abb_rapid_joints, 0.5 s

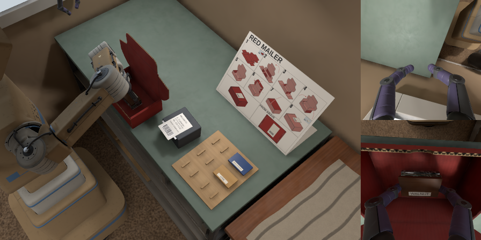R joints 109 -1 -116 81 -66 7 85, 468 -79 803, 21 -1 -98, 4 100 0, 78, tips 0 -49 146, 0 45 146. L joints 136 25 -134 67 -78 43 140, 492 338 991, 8 -6 -99, -96 -26 -7, 30, tips 0 23 146, 0 -23 147. Torso joints 387. Base. Camera 60 -880 1985, 35 41 -84, 75 -66 0
T_ROB_R: MoveAbsJ [109.2,-1.1,-115.7,81.2,-65.5,7.2,85.4], vmax, fine, tool0;
T_ROB_R: g_MoveTo 77.7;
T_ROB_R: Set_thumb [0.0,-49.3,145.8];
T_ROB_R: Set_index [0.0,45.0,146.4];
T_ROB_L: MoveAbsJ [135.9,24.7,-133.9,67.5,-77.7,43.4,139.7], vmax, fine, tool0;
T_ROB_L: g_MoveTo 29.5;
T_ROB_L: Set_thumb [0.0,23.2,146.0];
T_ROB_L: Set_index [0.0,-22.9,146.8];
Set_torso [387.4];
Set_base [0.0,0.0,0.0];

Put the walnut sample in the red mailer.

T_ROB_R: MoveAbsJ [109.2,-1.1,-115.7,81.1,-65.6,7.3,85.3], vmax, fine, tool0;
T_ROB_R: g_MoveTo 85.6;
T_ROB_R: Set_thumb [0.0,-54.3,145.7];
T_ROB_R: Set_index [0.0,50.0,146.7];
T_ROB_L: g_MoveTo 29.4;
T_ROB_L: Set_thumb [0.0,23.2,146.1];
T_ROB_L: Set_index [0.0,-22.8,146.9];
